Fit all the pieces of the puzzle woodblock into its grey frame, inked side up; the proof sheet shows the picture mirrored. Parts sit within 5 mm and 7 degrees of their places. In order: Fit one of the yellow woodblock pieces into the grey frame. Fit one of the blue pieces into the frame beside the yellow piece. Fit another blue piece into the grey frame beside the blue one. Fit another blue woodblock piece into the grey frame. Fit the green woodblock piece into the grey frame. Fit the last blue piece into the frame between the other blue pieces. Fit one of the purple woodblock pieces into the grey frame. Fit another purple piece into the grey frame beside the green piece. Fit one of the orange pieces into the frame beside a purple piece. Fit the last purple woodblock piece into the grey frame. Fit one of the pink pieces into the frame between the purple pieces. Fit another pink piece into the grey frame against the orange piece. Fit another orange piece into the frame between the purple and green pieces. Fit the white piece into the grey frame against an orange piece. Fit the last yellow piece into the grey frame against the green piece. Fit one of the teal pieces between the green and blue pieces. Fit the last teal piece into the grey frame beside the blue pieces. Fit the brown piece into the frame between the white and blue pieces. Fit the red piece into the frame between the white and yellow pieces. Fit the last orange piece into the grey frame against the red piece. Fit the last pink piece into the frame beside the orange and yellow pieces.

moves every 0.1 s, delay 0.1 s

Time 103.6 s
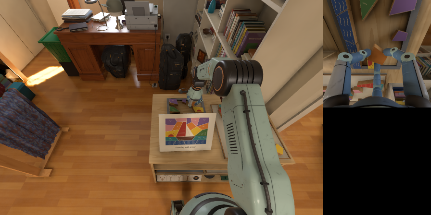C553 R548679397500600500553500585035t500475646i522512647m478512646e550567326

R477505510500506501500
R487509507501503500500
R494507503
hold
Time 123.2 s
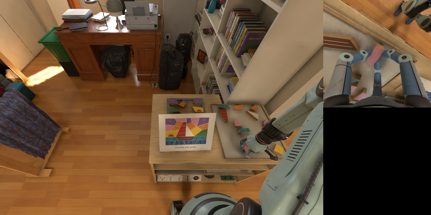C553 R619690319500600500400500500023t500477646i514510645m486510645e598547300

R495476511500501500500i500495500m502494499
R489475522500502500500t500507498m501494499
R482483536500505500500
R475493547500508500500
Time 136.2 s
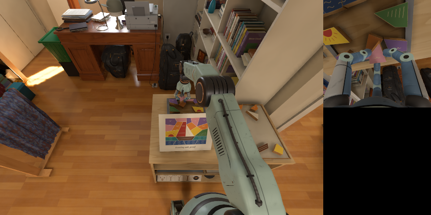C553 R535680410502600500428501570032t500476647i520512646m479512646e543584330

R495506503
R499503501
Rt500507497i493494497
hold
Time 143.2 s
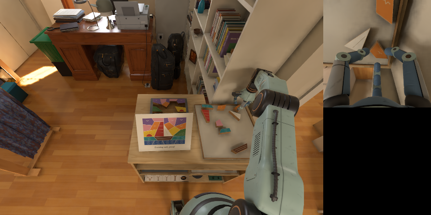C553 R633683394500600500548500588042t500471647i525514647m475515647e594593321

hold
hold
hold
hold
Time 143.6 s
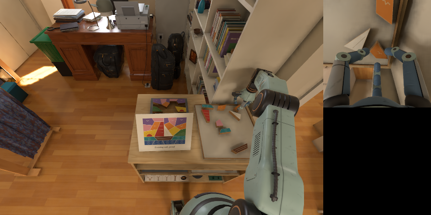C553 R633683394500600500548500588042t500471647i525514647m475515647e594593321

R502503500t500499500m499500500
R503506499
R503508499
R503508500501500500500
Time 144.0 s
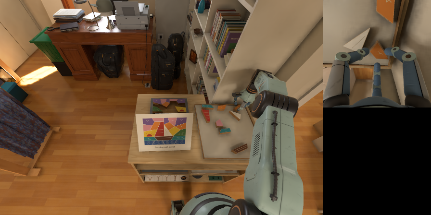C553 R633685394500600500548500588043t500470647i525514647m475515647e594595321

R502509500
R501511499
R500510500
R500507500
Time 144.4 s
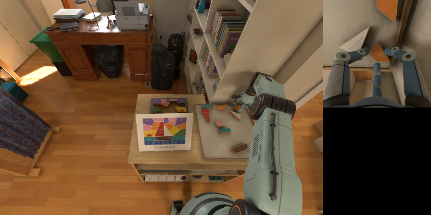C553 R634689394500600501548499588043t500470647i525514647m475515647e595598321

R500503500
hold
hold
Rt500505500i494497500m505497500
hold
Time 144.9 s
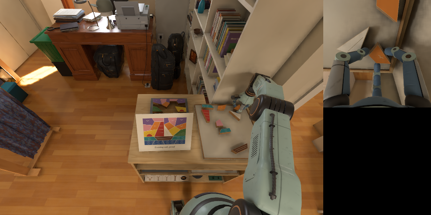C553 R634690394500600501548499588043t500470647i525514647m475515647e595600321

Rt500505500
Rt500501499i498499499m501499499
Rt500504498i494497497m506497497
Rt500507497i489494495m510494495
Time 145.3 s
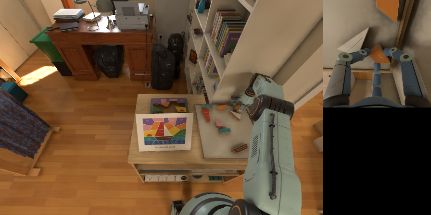C553 R634690394500600501548499588036t500474647i522513648m477513647e595600321

R500495500i490494496m510495496
R500486500
R493478501500501500500i491495496
R481474501500504500500m509495497
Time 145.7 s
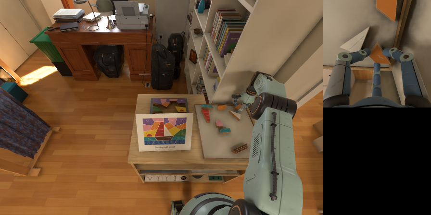C553 R634686394500600501548499588034t500474646i521511647m478513646e595597321

R466478502500507500500t500507498
R451488502499509500500
R443496502499510500500
R440499503500511500500
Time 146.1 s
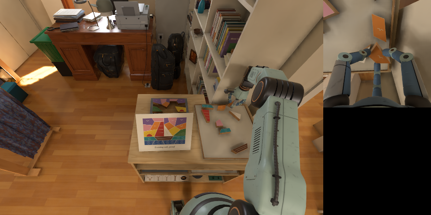C553 R617679395500600501557499582033t500475646i520511646m478513647e587581322

R439500503500511501500
R439500503500511501500
R441500503500511500500
R440499502499512500500i492497498m508494497
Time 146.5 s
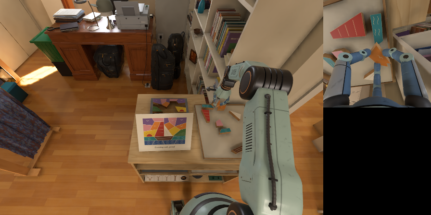C553 R590679396500600501570499571033t500475646i520511646m479513646e574571324

R440499502499512501500
R441500503500511501500
R440500503500511501500
R440500503500511500500
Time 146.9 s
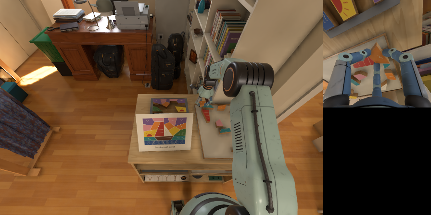C553 R564679398500600501582500558032t500475646i520511647m478512647e560568326

R441500503500511500500
R440500503500511501500
R441500503500511501500
R440501503500511501500i493496497m509496496
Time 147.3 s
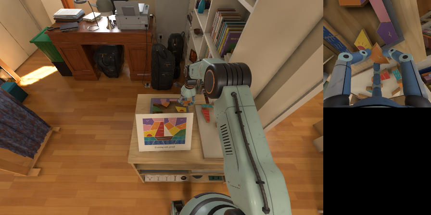C553 R537679399500600501590500543031t500476646i519511647m478511647e546569326

R441500503500511500500
R440500503500511500500
R443500503500511501500
R449501502500510501500
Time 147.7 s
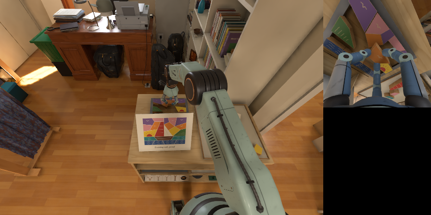C553 R511679401500600500596500527031t500476646i520511647m479511646e532575326

R455501502501508500500
R462501502501507500500
R472504502500505501500
R483509501500503501500
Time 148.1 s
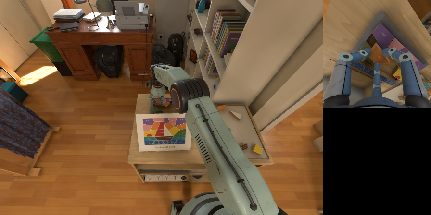C553 R493679402499600501599500515031t500476646i520511647m480512646e522583325

R491509500
hold
hold
hold
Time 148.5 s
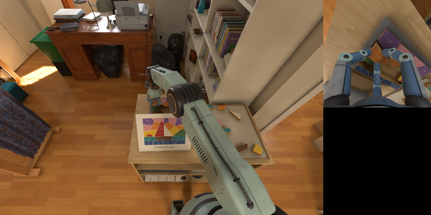C553 R489682402499600501599501513030t500476646i519511647m480511646e519589325

R501501502500502500500t500504498i494498497m506497498
R500503502501503500500t500503499i495498498m505498499
R500503502501503499500m504498499
R500501502501503499500i496499499
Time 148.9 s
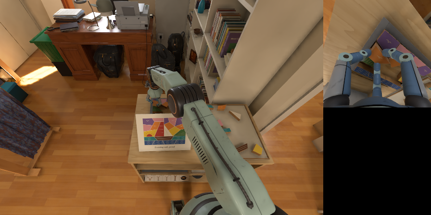C553 R489683402499600502599501510030t500476646i519511646m479512646e519590325

R500501501500502500500t500502499
hold
Ri497498498
Rt500501500i497499499m504498499
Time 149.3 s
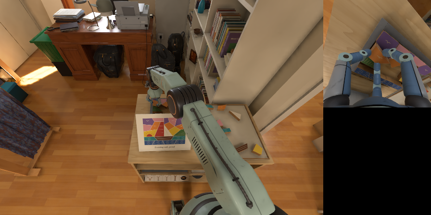C553 R489683403499600502600500508031t500476646i519511647m479512646e519591326

hold
hold
R500500500499499499500
R500502500
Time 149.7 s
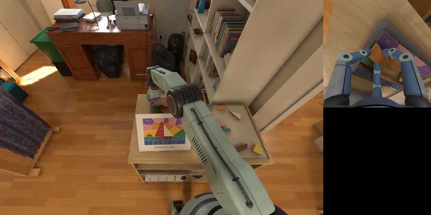C553 R489683403500600502600500508031t500476646i520511647m479512646e519591326

R500505499
R500505500
R500505500
R500505500t500502499
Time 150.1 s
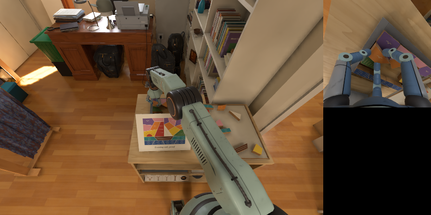C553 R489685403500600501600500509032t500476646i520511647m479512647e518593326

R500504500i497499499m503498498
R500503500
hold
hold
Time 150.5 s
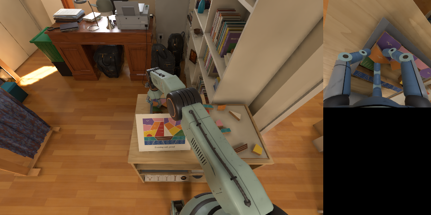C553 R489686403500600501600500509033t500475646i520511647m478513647e518595326

hold
Rt500502499i499500499m503498499
Rt500501500i500499500m501499500
Rt500498500i502501500m499500500
Rt500497500i503502500m498501500
hold
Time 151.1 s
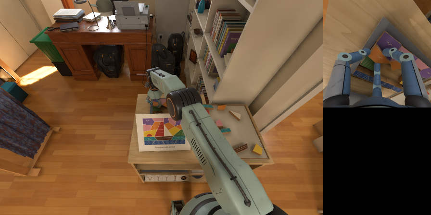C553 R489686403500600501600500509036t500473647i521512647m476514647e518595326

Rt500499500
Ri503502500
hold
hold
hold
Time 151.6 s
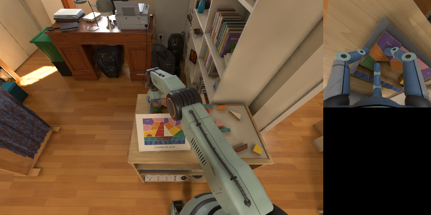C553 R489686403500600501600500509042t500471647i525514647m475515647e518595326

R504492500t500502499i496498499m504498499
R510484499t500504499i495497498m505497498
R524484496500499500500t500502499i498499499m503498499
R539491493500497500500t500503500i497498499m503498499
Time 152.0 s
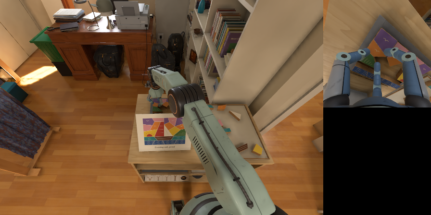C553 R493682402500600501600500509036t500473646i522513646m478513646e520590326

R551496492500497500500t500500501i500500501m500499500
R557499491499497500500t500501500i498499500m502499500
R560500490499496500500t500498500i502501501m498501501
R562499490500496500500t500499500
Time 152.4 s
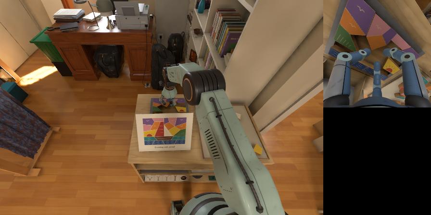C553 R515681398500600501599500514033t500474646i521512646m479512646e530575326

R562499491500496500500
R561500491499496499500
R561500490499496499500
R560500490500496500500
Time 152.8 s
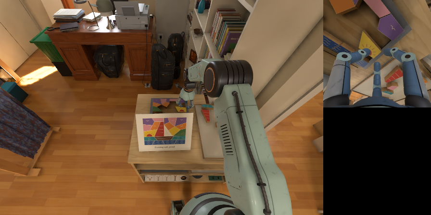C553 R543681394500600501598500520037t500473646i523513646m477513646e545566325

R560499490500496500500
R562499490500496500500
R561500491500497499500
R560500491500497499500
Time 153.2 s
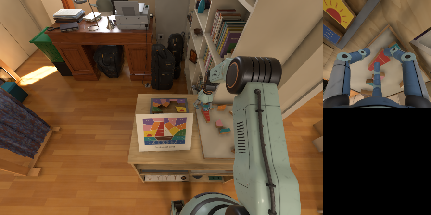C553 R569681389500600501596500526037t500473646i523513646m477513646e559562324

R561500491500496500500
R561500491499496500500
R560500491499496499500
R560501490500496499500
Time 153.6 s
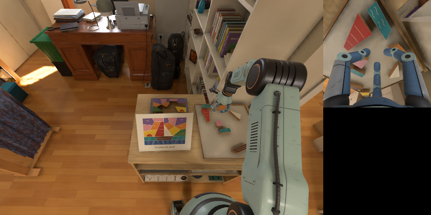C553 R596681385500600501595500532037t500473646i523513646m477513646e574563321

R556500491500497500500
R551500492500497500500
R542501493
R535502495500498499500
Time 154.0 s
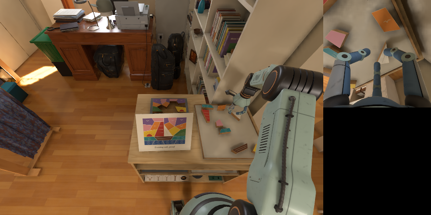C553 R620681381500600501593500537037t500473646i523513646m477513646e587567318

R523507497
R513511498
R505508499
hold
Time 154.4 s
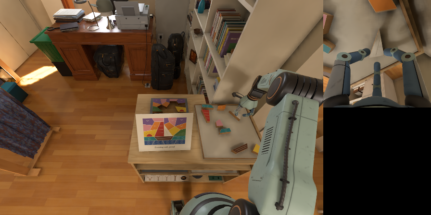C553 R629684379500600500593500538037t500473646i523513646m477513646e593572317

hold
hold
R499505501
R499509501500499500500
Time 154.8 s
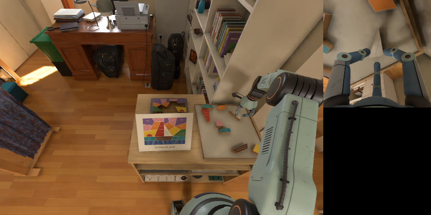C553 R629684380500600500593499538037t500473646i523513646m477513646e593573318

R499512500
R500512500
R500509500
R500507500
